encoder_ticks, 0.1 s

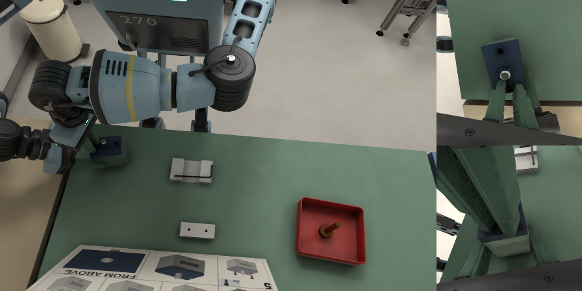R joints 91 50 -79 102 125 -58 -70, 451 -106 31, -19 80 -57, 97 24 0, 48. L joints 116 -6 -87 78 91 -93 162, 451 -110 86, 1 1 -100, 98 -20 1, 13. Torso joints 432. Base. Camera 768 176 740, -46 1 -89, -7 100 5
3079,2621,1150,3206,3468,1388,1250,48,3365,1984,1053,2934,3078,988,3890,13,432,0,0,2048

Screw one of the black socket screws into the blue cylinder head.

3079,2622,1150,3207,3468,1389,1249,38,3365,1983,1054,2934,3077,986,3905,7,432,0,0,2048
